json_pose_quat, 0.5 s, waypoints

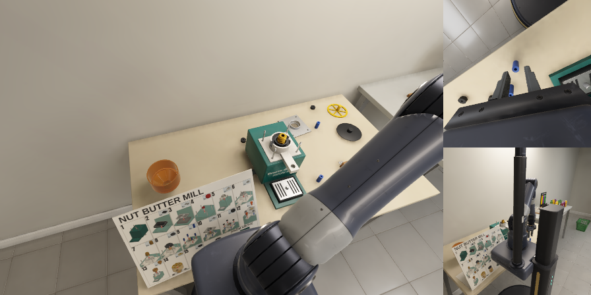R 180 -383 75, 0 0 -100, 26 97 0, 32. Base. Head -17 53. Camera 11 129 850, 58 -18 -80, -30 -96 0
{"arm": {"position": [0.180, -0.383, 0.075], "rotation": [0.001, -0.130, -0.991, 0.001], "gripper": 0.032}, "base": [0.000, 0.000, 0.000], "head": [-0.301, 0.919]}

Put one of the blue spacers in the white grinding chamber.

{"arm": {"position": [0.181, -0.389, 0.034], "rotation": [0.001, -0.130, -0.991, -0.001]}}
